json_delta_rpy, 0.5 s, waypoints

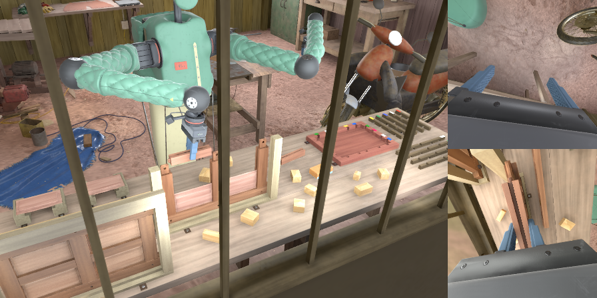R 871 -341 302, -1 -15 -99, -100 8 0, 25. L 247 767 283, 0 0 -100, 0 100 0, 110. Base. Camera 1906 -812 1038, -73 43 -54, 51 86 0

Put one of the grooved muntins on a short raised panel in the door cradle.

{"right": {"position": {"x": -0.3, "y": 0.5, "z": -12.0}, "rotation": {"roll": -0.4, "pitch": 0.3, "yaw": 0.4}, "grip": 0.00}, "left": {"position": {"x": -0.3, "y": 0.2, "z": 0.0}}, "base": {"forward": -0.1, "left": -0.2, "turn_left": -0.1}}
